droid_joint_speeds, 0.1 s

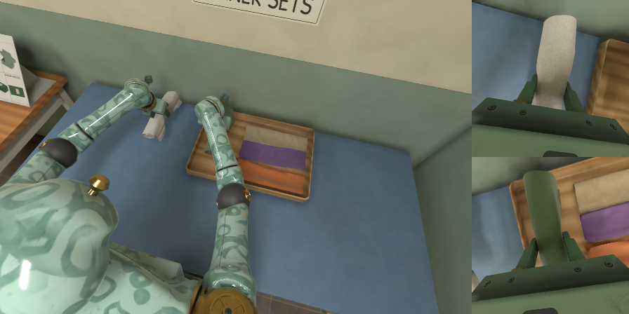R joints 69 -6 -36 54 49 -106 66, 686 -51 126, 41 -1 -91, -1 -100 1, 48. L joints 73 21 -52 66 71 -96 61, 699 200 125, 44 -1 -90, 0 -100 1, 47. Torso joints 288. Base. Camera 112 -228 874, 52 9 -85, 25 -97 5

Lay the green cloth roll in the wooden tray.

[0.00, 0.00, 0.00, 0.00, 0.00, 0.00, 0.00, 0.61, 0.00, 0.00, 0.00, 0.00, 0.00, 0.00, 0.00, 0.62, 0.000, 0.000, 0.000, 0.00]
